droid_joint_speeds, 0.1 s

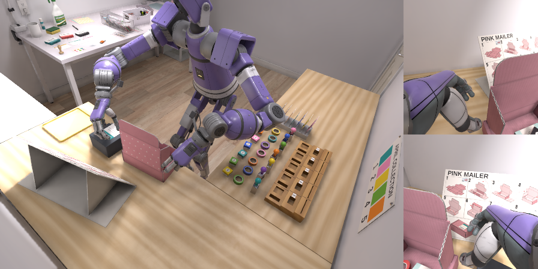R joints 83 32 -57 95 55 -57 52, 589 -6 159, -7 49 -87, 98 18 2, 47, tips 15 16 124, 24 77 125, 6 77 125, -10 41 66. L joints 44 60 -14 110 62 -57 46, 536 273 158, 12 -49 -86, -98 -18 -3, 47, tips 15 -16 125, 24 -78 126, 6 -78 125, -10 -40 66. Torso joints 422. Base. Camera 932 670 838, -60 -41 -69, -63 77 9

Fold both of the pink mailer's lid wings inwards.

[-0.18, 0.04, 0.01, 0.06, 0.30, 0.40, 0.16, 0.51, 0.000, 0.000, 0.000, 0.000, 0.000, 0.000, 0.000, 0.000, 0.000, 0.000, 0.000, 0.000, -0.32, -0.14, 0.19, 0.04, 0.28, 0.32, 0.09, 0.51, 0.000, 0.000, 0.000, 0.000, 0.000, 0.000, 0.000, 0.000, 0.000, 0.000, 0.000, 0.000, 0.004, 0.000, 0.000, 0.00]
